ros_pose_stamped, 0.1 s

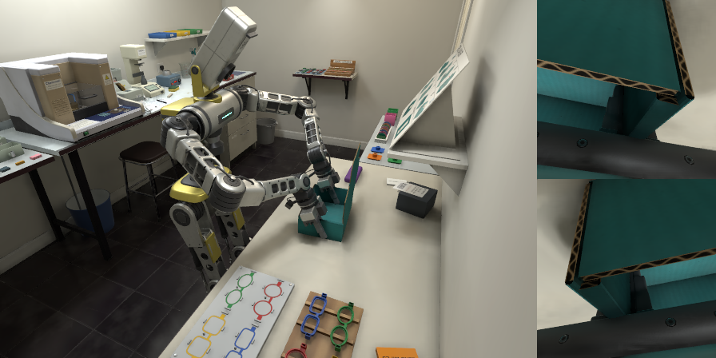R 519 -113 20, 46 1 -89, -1 100 0, 9. L 519 117 19, 45 0 -89, -1 100 0, 9. Base. Camera 683 -1018 736, -33 81 -48, 93 37 -2
right_pose: {position: {x: 0.5192, y: -0.1131, z: 0.0197}, orientation: {x: -0.005, y: 0.972, z: 0.003, w: 0.234}}
right_gripper: {position: 0.0094}
left_pose: {position: {x: 0.5190, y: 0.1172, z: 0.0194}, orientation: {x: -0.007, y: 0.973, z: 0.000, w: 0.231}}
left_gripper: {position: 0.0089}
base: {forward: 0.0000, left: 0.0000, turn_left: 0.000}

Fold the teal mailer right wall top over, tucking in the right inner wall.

right_pose: {position: {x: 0.5196, y: -0.1139, z: 0.0247}, orientation: {x: -0.005, y: 0.971, z: 0.001, w: 0.240}}
right_gripper: {position: 0.0274}
left_pose: {position: {x: 0.5189, y: 0.1149, z: 0.0262}, orientation: {x: -0.006, y: 0.970, z: 0.002, w: 0.244}}
left_gripper: {position: 0.0269}
